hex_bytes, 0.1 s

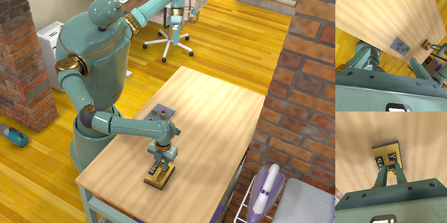R 25 1106 822, 1 100 1, 89 -1 -45, 23. L 80 875 1397, 4 92 -38, -12 -37 -92, 110. Base. Camera 1185, 3 70 72, 100 -4 0

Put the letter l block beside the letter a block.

7D48148137EF80981BFF5800800800800800800000800800800
